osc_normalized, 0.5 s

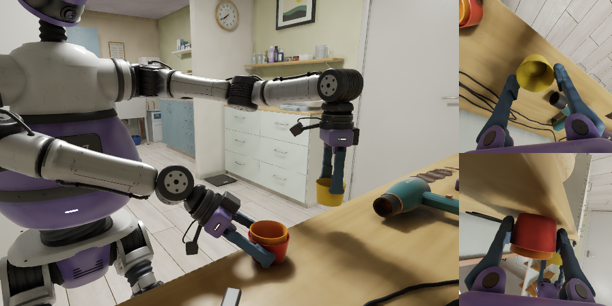R 626 225 25, 55 61 -57, -75 67 0, 75. L 643 419 116, 0 0 -100, -75 66 0, 64. Camera 964 -125 333, -76 60 -25, 62 78 -1

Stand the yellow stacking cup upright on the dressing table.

[0.000, 0.000, 0.000, 0.000, 0.000, 0.000, -0.42, 0.010, 0.169, -0.351, 0.000, 0.000, 0.000, -0.16]
